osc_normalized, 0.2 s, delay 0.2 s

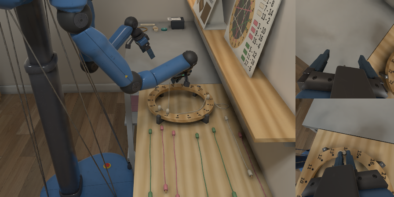R 501 142 851, -17 58 -80, 96 29 1, 13. L 388 404 903, 42 20 -89, 37 -93 -3, 94. Base. Camera 215 -1175 1578, 9 84 -53, 99 -12 -2

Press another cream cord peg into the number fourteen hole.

[0.000, 0.000, 0.000, 0.000, 0.000, 0.000, 1.00, 0.000, 0.000, 0.000, 0.000, 0.000, 0.000, -1.00, 0.000, 0.000, 0.000]
